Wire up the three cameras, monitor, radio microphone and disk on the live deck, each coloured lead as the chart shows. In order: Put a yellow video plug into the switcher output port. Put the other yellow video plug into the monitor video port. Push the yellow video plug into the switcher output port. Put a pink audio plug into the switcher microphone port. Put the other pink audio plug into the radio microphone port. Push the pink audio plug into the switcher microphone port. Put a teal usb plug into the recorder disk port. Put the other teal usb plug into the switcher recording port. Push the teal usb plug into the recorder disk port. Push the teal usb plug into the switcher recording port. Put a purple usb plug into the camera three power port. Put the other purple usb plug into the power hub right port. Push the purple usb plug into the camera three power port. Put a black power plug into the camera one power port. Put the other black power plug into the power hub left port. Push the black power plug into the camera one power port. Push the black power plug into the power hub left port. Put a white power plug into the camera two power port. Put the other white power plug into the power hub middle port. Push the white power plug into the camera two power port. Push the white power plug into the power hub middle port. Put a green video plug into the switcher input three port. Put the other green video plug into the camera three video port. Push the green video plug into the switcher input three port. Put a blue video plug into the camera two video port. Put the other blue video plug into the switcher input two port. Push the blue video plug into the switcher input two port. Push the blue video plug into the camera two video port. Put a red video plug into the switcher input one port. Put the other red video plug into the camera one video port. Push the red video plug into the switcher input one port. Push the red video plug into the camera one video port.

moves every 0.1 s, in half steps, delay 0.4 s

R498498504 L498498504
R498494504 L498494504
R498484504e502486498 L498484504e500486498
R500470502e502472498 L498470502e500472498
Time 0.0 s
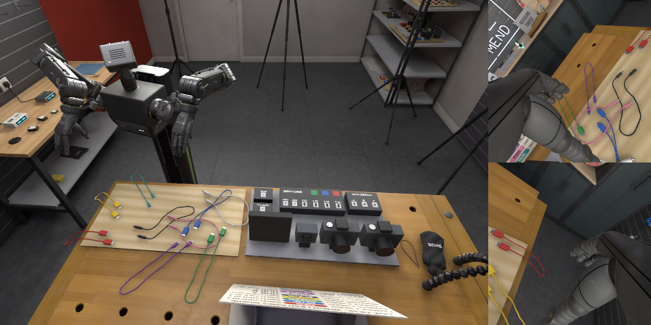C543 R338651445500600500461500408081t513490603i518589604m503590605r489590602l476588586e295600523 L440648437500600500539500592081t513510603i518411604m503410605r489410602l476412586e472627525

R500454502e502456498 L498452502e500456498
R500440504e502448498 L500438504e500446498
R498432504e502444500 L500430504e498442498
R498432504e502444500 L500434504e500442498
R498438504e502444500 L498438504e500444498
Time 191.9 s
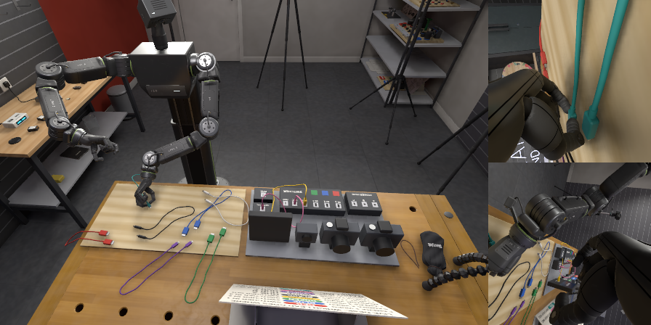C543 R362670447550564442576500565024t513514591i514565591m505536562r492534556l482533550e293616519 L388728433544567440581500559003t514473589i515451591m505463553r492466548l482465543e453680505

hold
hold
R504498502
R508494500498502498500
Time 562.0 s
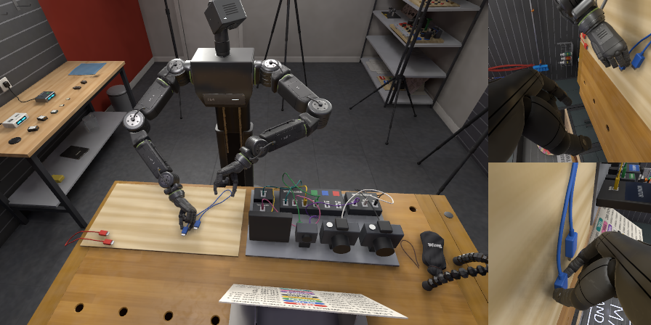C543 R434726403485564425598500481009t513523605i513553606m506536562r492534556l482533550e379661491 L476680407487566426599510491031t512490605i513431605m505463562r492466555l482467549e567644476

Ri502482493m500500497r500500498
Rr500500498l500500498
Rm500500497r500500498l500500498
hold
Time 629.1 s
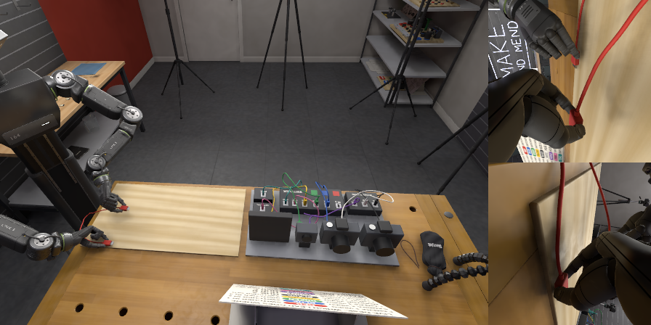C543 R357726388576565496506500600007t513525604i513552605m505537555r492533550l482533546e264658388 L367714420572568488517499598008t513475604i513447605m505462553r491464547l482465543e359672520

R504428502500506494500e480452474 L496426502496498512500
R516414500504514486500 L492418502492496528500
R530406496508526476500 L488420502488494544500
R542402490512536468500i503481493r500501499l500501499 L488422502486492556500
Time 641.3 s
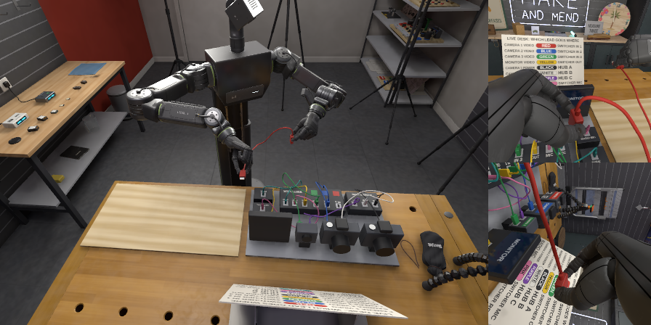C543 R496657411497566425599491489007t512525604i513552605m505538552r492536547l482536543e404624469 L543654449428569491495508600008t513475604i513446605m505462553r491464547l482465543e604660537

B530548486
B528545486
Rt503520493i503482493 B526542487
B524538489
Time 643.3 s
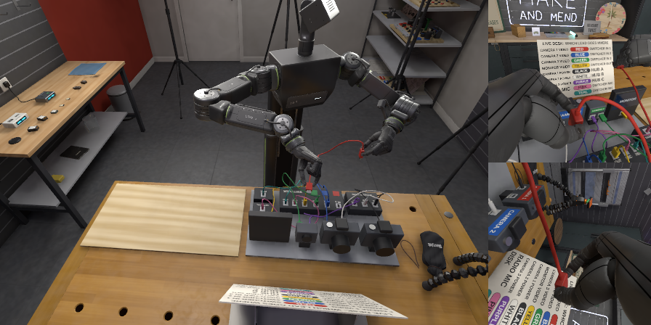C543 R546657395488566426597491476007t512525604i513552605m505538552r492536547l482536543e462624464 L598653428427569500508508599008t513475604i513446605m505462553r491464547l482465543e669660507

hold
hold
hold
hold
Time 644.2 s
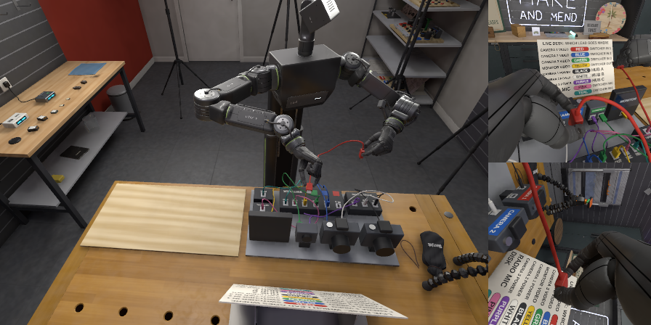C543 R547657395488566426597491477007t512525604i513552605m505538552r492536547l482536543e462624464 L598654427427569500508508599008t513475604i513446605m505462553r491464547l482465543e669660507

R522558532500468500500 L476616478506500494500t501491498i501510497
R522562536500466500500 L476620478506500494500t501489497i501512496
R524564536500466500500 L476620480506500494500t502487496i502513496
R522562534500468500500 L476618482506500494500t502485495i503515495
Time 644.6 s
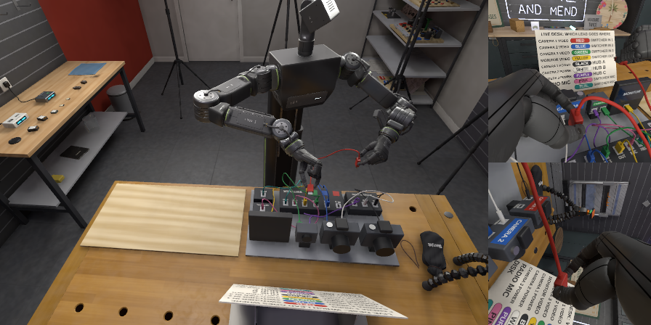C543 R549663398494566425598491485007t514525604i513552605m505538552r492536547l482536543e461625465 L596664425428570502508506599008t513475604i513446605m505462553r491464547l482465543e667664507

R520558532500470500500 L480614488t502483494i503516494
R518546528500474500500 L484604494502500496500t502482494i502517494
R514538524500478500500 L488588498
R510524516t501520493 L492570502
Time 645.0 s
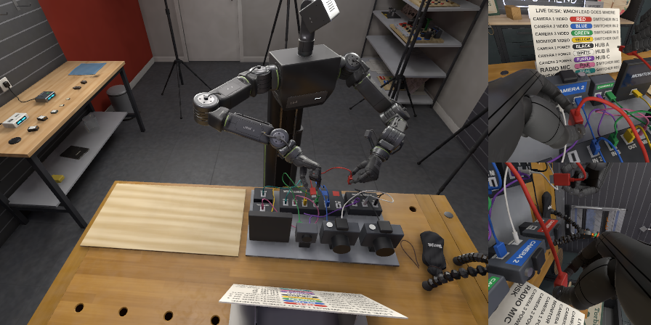C543 R553672403508566425600492503007t514525604i513552605m505538552r492536547l482536543e460629465 L592683421430572505509502600008t513475604i513447605m505462553r491464547l482465543e662670506

R506512510 L494552502
L498532502t502486496i503515495
L498516502t501492498i502509497
Lt500494498i501508498
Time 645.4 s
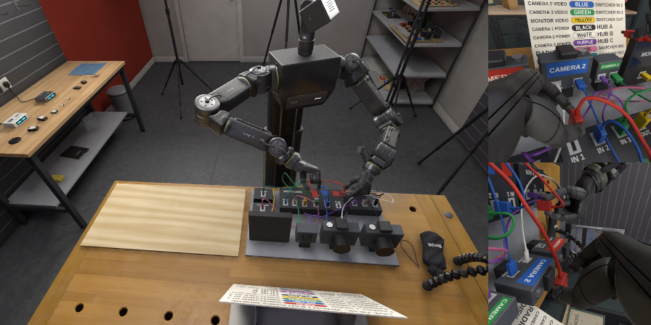C543 R556681407519566427598491518007t514525604i513552605m505538552r492536547l482536543e461631465 L589701419432573506509500600007t513474604i513447605m505462553r491464547l482465543e656677507

hold
Lt501492498i501507498
Li501507498
hold
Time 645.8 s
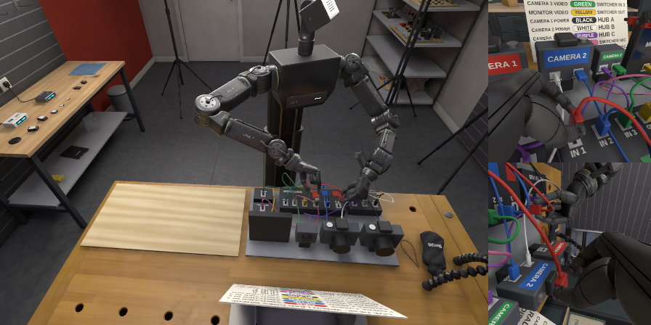C543 R556681407519566428598492519007t514525604i513552605m505538552r492536547l482536543e461631465 L589705419432573506509500600008t513475604i513447605m505462553r491464547l482465543e655678507

hold
R502500504
R504500504
hold
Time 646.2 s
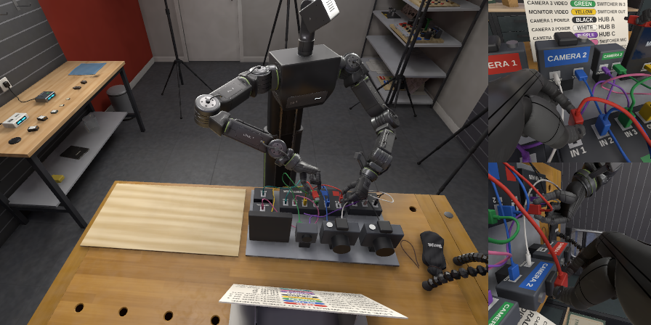C543 R556681407519566428598492519007t514525604i513552605m505538552r492536547l482536543e461631465 L589705419432573506509500600008t513475604i513447605m505462553r491464547l482465543e655678507

hold
hold
hold
R498496502502500504500 L500502504500500502500
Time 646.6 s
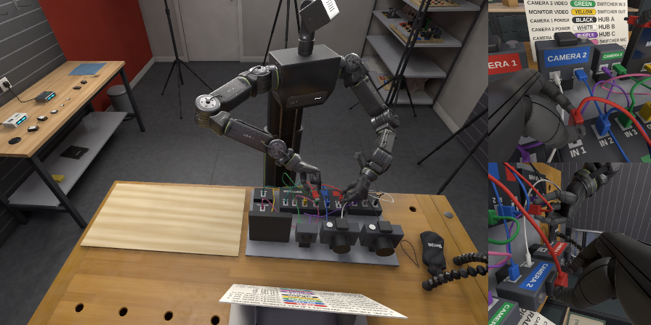C543 R556681407519566428598491518007t514525604i513552605m505538552r492536547l482536543e461631465 L589705419432573506509500600008t513475604i513447605m505462553r491464547l482465543e655678507

R496494502506502508500t500520493 L502506504500498506500
R496492502510502514500e518452486 L502512502500498510500
R494492504512504518500e520446486 L502514502500496512500
R494492504512504518500 L502514502500498510500
R494494504510504516500 L502514502500498510500
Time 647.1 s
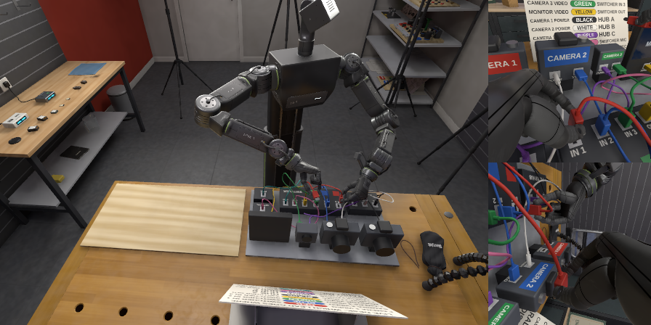C543 R556681407519567428598492519007t514525604i513552605m505538552r492536547l482536543e461631464 L589705419432573506509500600008t513475604i513447605m505462553r491464547l482465543e655679507

R496494504508502512500
L500504504500498504500
hold
hold
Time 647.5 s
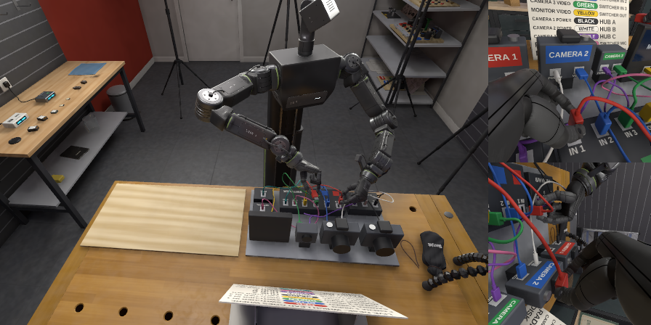C543 R555680407511573432599501516007t512525604i513552605m505538552r492536547l482536543e464622462 L589708419427568505507501600008t513475604i513447605m505462553r491464547l482465543e654681509

hold
R500500502t504519493
L500500502
L500504502498502498500
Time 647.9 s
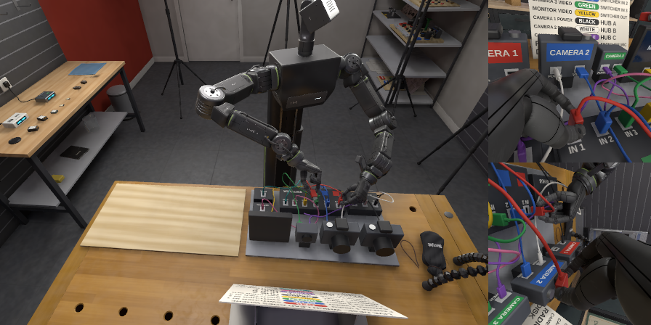C543 R554680407508574434599503516007t512525604i513552605m505538552r492536547l482536543e465620462 L589708419426567505507501600008t513475604i513447605m505462553r491464547l482465543e654681509

L498506502
L498506502
L500506502500500498500
L500508502
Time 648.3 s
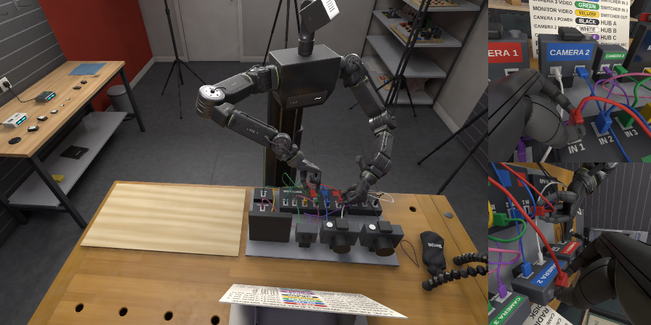C543 R554680407508574434599503516007t513525604i513552605m505538552r492536547l482536543e465620462 L589709419426567504507501600008t513475604i513447605m505462553r491464547l482465543e654681509

L500510502
L500512502
L500514504
L498518504t500490497i501510497
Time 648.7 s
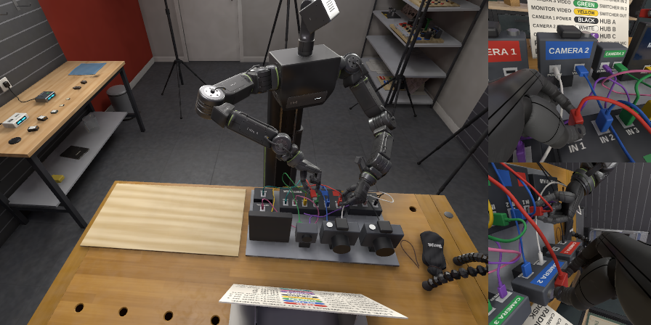C543 R554680407508574434599503516007t513525604i513552605m505538552r492536547l482536543e465620462 L589710419427568505507501600008t513475604i513447605m505462553r491464547l482465543e653682509

L498516504t500488496i502512496
Lt500486496i502514496
Lt500485495i503516495
Lt500483495i503517494
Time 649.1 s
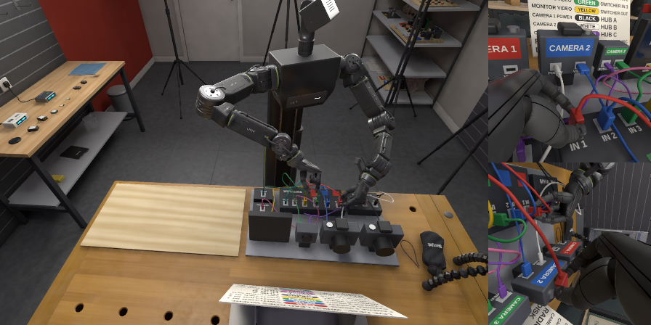C543 R554680408508574434599503516007t513525604i513552605m505538552r492536547l482536543e465620462 L589711419427568504507501600008t514475604i513447605m505462553r491464547l482465542e653682509

Lt500482494i503518493
hold
hold
L500508504498502500500t500479492i502521491
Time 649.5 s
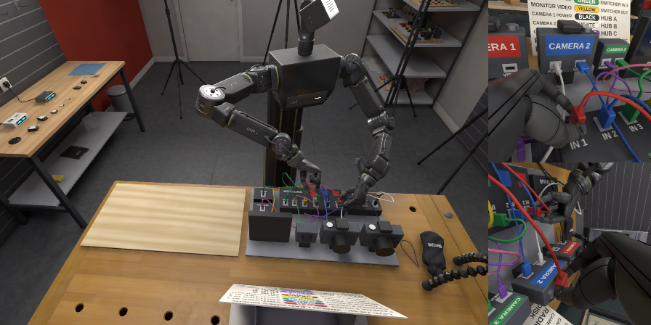C543 R554680408508574434599503516007t513525604i513552605m505538552r492536547l482536543e465620462 L589712419427569504507501600007t515474604i514447605m505462553r491464546l482465542e652682509

L502508504t500477491i503523490
L502510504496502500500t500476490
L500510504e500500500
L500514504i504523490
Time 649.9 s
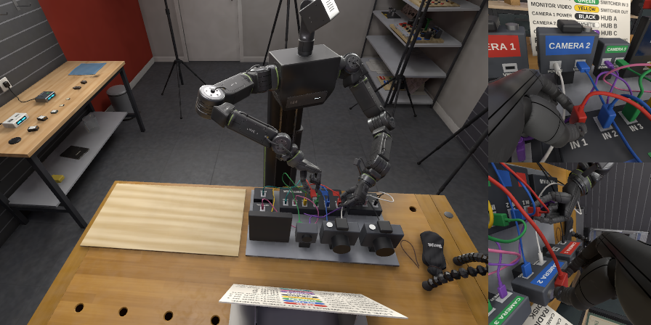C543 R554680408508574434599503516007t513525604i513552605m505538552r492536547l482536543e465620462 L589712419428569504508502600007t515474604i516448605m505462553r491464546l482465542e652682509

L500516504
hold
hold
hold
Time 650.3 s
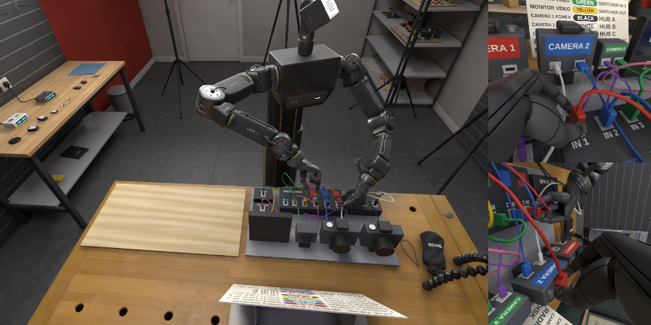C543 R554680408508574434599503516007t513525604i513552605m505538552r492536547l482536543e465620462 L589712419428569504509503600006t516474604i513447605m505462553r491464546l482465542e653682509

hold
hold
L498506506t499477491
L498500506t498484494i503518493m500500502r500500501l500500501
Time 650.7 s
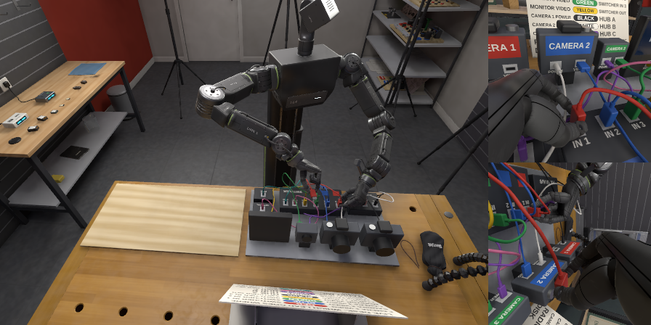C543 R554680408508574434599503516007t513525604i513552605m505538552r492536547l482536543e465620462 L589713419428569504508504600006t517473604i513447605m505462553r491464546l482465542e653682509

Lt496498499i500503498m500500504r500501505l501501504
Lt496510501i499491500m500501508r500502507l501502507
Lt496512501i498489500m500500506r500501504l500502505
Lt497512500i499489500m500499503
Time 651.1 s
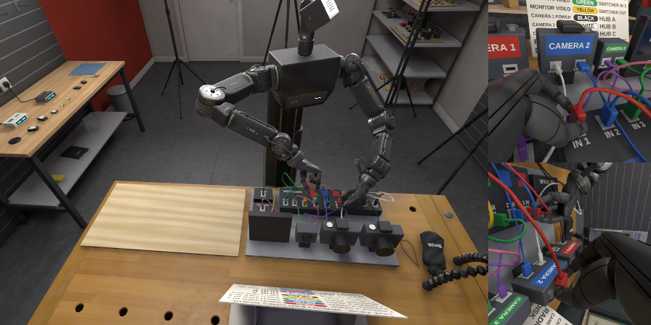C543 R554680408508574434599503516007t513525604i513552605m505538552r492536547l482536543e465620462 L589713419428569504509504600006t517473604i514447605m505462553r491464547l482465542e653682509

Rt501519493 Lt499505500i499495500m500500502r500500502l499501503
Lt500501500i500499500m500501502r500500502l499501504
Li500501500m500501502
Lr500500502l499501505
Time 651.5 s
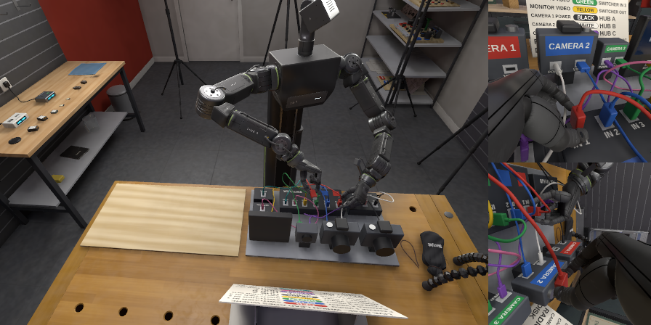C543 R554680407508574434599503516007t513525604i513552605m505538552r492536547l482536543e465620462 L589712419428569504509503600020t513483605i513438605m505463560r491466552l483467546e653682509

Ll499500505
Ll499500506
Ll499500506
hold
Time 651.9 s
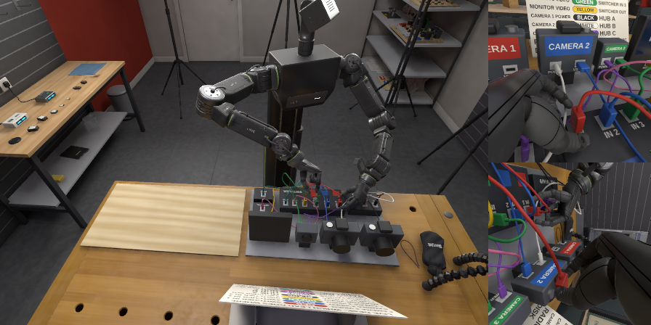C543 R554680408508574434599503516007t512525604i513552605m505538552r492536547l482536543e465620462 L589712419428570504509503600024t512486605i512436605m505464562r491466554l482467548e653681509

hold
L496494504502500498500
L496482504502500494500l498501504
L496470502504500486500l498501503
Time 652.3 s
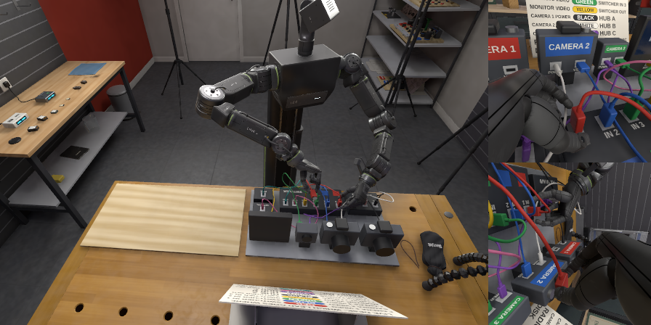C543 R554680408508574434599503516007t512525604i513552605m505538552r492536547l482536543e465620462 L589712419429570504509503600024t512486605i513436605m505464562r491466556l483467551e653681509

L496466502504500484500
L498470502502500486500
L498480502l501500498
Ll501499497
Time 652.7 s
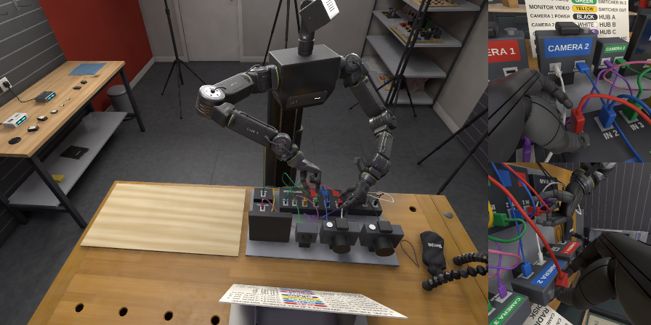C543 R554680407508574434599503516007t512525604i513552605m505538552r492536547l482536543e465620462 L589711419431572505509502600024t512486605i513436605m505464562r491466556l481467553e654681509

Ll501500498
Ll501500498
hold
Rt503519493 Lt500495500i500504500
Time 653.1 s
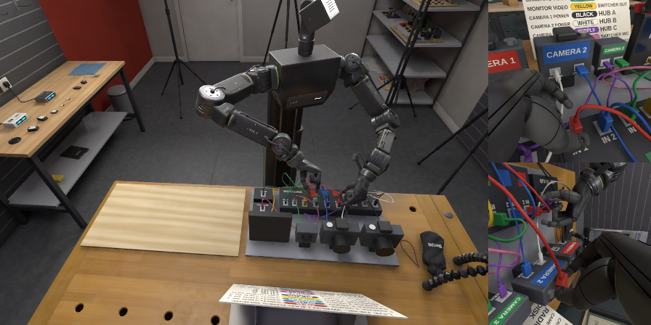C543 R554680407508574434599503516007t512525604i513552605m505538552r492536547l482536543e465620462 L589707419436576506509500600024t512486605i513436605m505464562r491466556l481468552e655678506

hold
L500498504t500495500i500504500
Lt500495500i500504500
Lt500496500i500504500
Lt500495500i500504500
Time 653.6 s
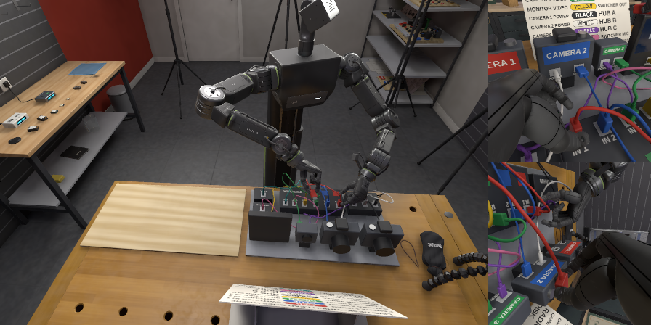C543 R554680407508574434599503516007t512525604i513552605m505538552r492536547l482536543e465620462 L589707419436576506509500600020t512483605i513438605m505464562r491466556l482468550e655678506

Lt500495500i500504500
Li500504500
Lt500495500i500504500
Lt500495500i500504500
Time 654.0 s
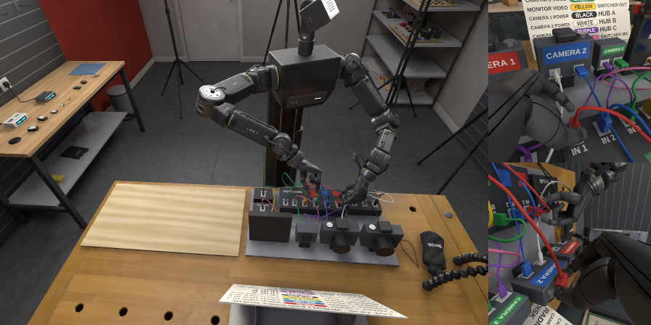C543 R554680407508574434599503516007t513525604i513552605m505538552r492536547l482536543e465620462 L588707419436576506509500600013t513478605i513442605m505464562r491466556l482468550e655678506

Lt500495500i500504500
Lt500495500i501504500
Lt500495500i501505500
Lt500495500i501504500
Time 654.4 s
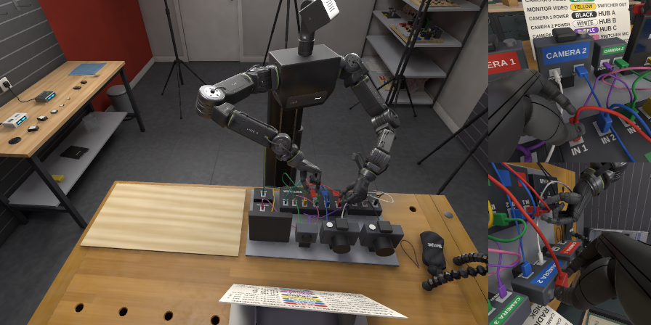C543 R554680407508574434599503516007t513525604i513552605m505538552r492536547l482536543e465620462 L588707419436576506509500600005t513472605i513447605m505464562r491466556l482468550e655678506

Lt500498499i500502500
Lt500492497i500507498m500500499r500500499l500500499
Lt501487495i502512496m500500497r500500497l501500498
Lt501484495i502514495
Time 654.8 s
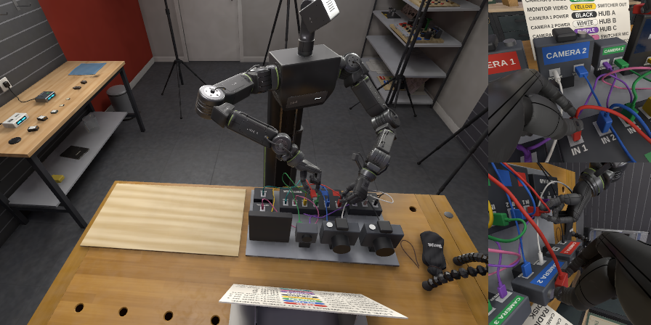C543 R554680407508574434599503516007t513525604i513552605m505538552r492536547l482536543e465620462 L588707419436576506509500600000t513468605i514451606m505464562r491466556l482468550e655678506

Lm500500497l501500498
Lm500500497r500500498l501500498
Lr500500498
Lm500500497r500500498l500500498
hold
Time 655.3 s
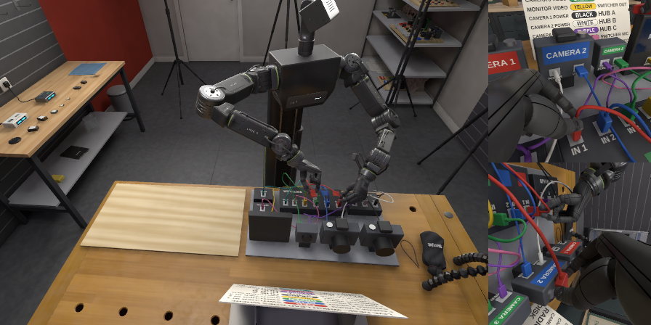C543 R554680407508574434599503516007t513525604i513552605m505538552r492536547l482536543e465620462 L588707419436576506509500600000t513467605i513453606m505464560r492466553l483468548e655678506

Lm500500497r500500498l500500498
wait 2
Lm500499498r500499498l500499499
L502502502
L502504502
L502510502
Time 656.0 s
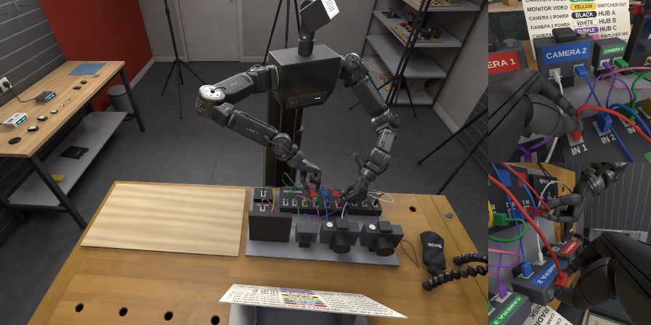C543 R554680407508574434599503516007t513525604i513552605m505538552r492536547l482536543e465620462 L588707419436576506509500600000t513467605i513453606m505463553r492466549l482467544e655678506

L502514502
L500520504t501484494r500499499l500499499
L500524504
L500530504
L500526502
hold
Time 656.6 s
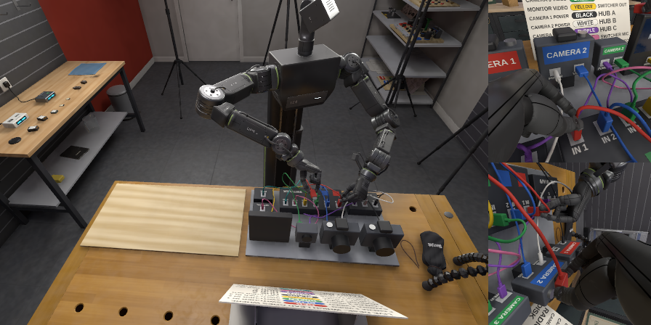C543 R554680408508574433599503516007t513525604i513552605m505538552r492536547l482536543e465620462 L589707419436576506509500600000t513467606i513453606m505462553r492465548l482466544e654678506

hold
hold
hold
L500510504r499499500l500499500
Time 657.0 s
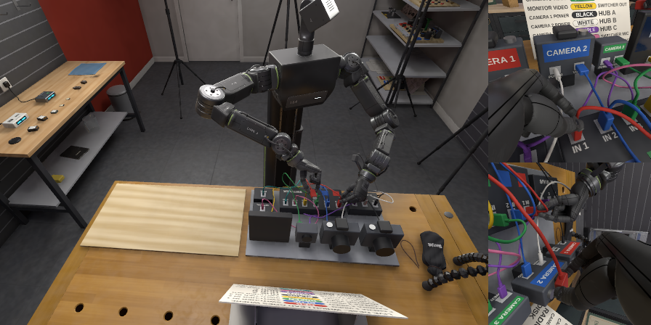C543 R554680408508574433599503516007t513525604i513552605m505538552r492536547l482536543e465620462 L589708419435576505509501600000t513468606i514454605m505462553r492465547l482465543e654678507

L500500504t500487495i501508497m500500502r500500501l500500501
L500498504t500497498i500500499m500502503l500500503
L500496504t499505499i499493500m500501508r500501504l501502505
Lt499507499i499491500m500501505r500502507l500501503
Lt500507499i499491501
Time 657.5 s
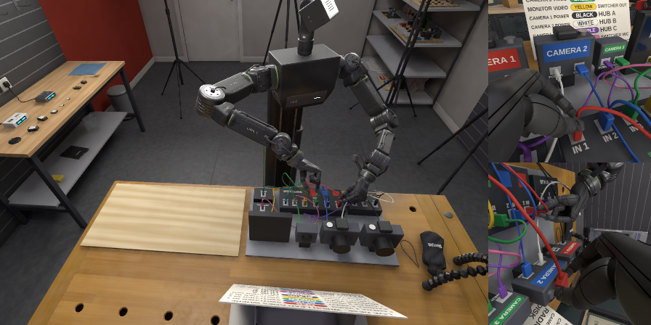C543 R554680408508574434599503516007t513525604i513552605m505538552r492536547l482536543e466620462 L589708419435576505509501600000t513469606i514454605m505462553r491464547l482465543e654678507

Lt500504500m500500502l500500501
Lt500501500i500499500
Li500501500r500500501l500500501
Lm500500502l500500501
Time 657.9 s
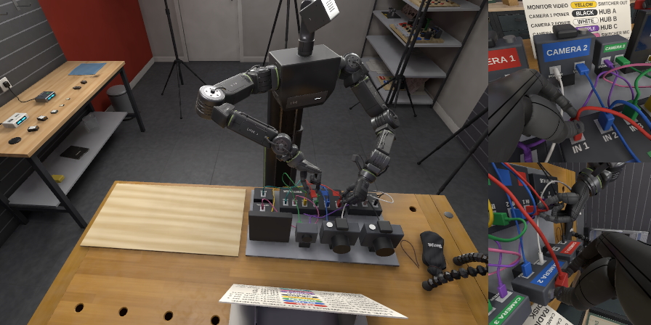C543 R554680407508574434599503516007t513525604i513552605m505538552r492536547l482536543e465620462 L589708419436577506509500600006t512473605i513448605m506464559r492466553l482467547e654678507

L504494502l501501502
L512486502
L524470500
L534456498
R508500502500502500500 L540438494
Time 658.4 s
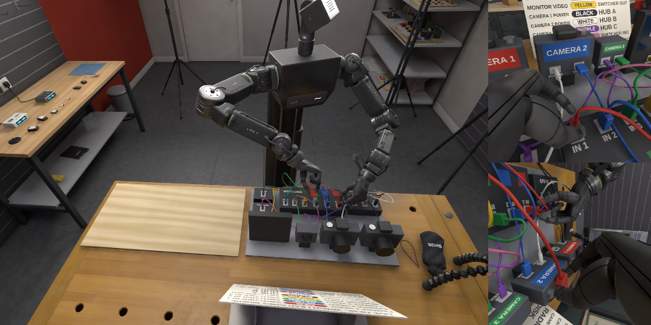C543 R554680407508574434599503516007t513525604i513552605m505538552r492536547l482536543e465620462 L589708419436576506509500600009t512476604i513446605m506464562r492467555l482467549e654678507

R522502502498506500500 L544422490
R540506500496508498500 L546412484502498500500
R558510498494512498500 L548406474502496500500
R570514497492514498500 L550412462504490498500e512448468
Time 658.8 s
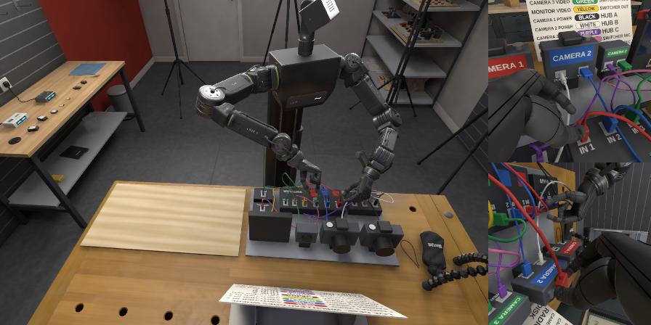C543 R554680407508574434599503516007t513525604i513552605m505538552r492536547l482536543e465620462 L592703419436577506509500600009t512476604i513446605m506464562r492467556l482468550e656677507

R580514497490518496500 L556424446506482498500e504446462
R586516497490518496500 L561436434510474496500
R588514495488520496500 L563446426512468496500
R588516497490518496500 L555452420512466496500
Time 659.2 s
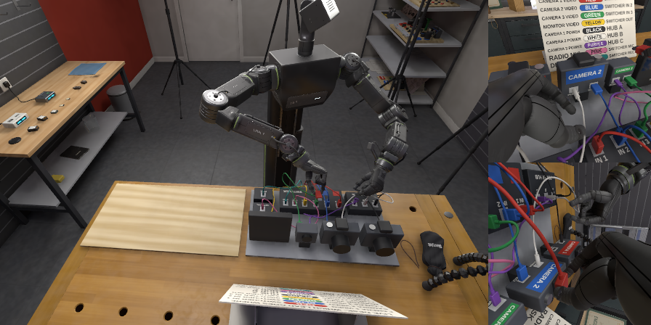C543 R560682407506573432599503512007t513525604i513552605m505538552r492536547l482536543e468623459 L600690416436577506508499600009t512476604i513446605m506464562r492467556l482468550e660671505

R584514497490518496500 L541460414510466496500
R574514499490516496500 L523470416510470496500
R562510498492514498500e570526481 L509478424508474496500
R544508498494510498500e554516486 L500486444506482496500
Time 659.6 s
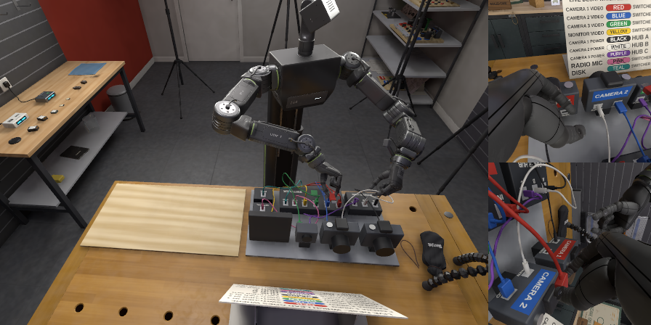C543 R575684406499569428600502500007t513525604i513552605m505538552r492536547l482536543e482633452 L610679404437577501492493599009t512476604i513446605m506464562r492467556l482468550e659661497

R526504500 L496492468502488498500
Rt504519494
L498498500
R502498504498500500500
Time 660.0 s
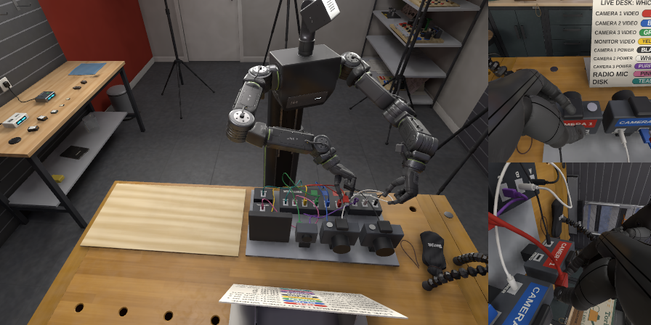C543 R585686405494567426600500493007t513525604i513552605m505538552r492536547l482536543e491637449 L614676392438578496479488597009t512476604i513446605m506464562r492467556l482468550e654655490

hold
hold
Rt501519493
hold
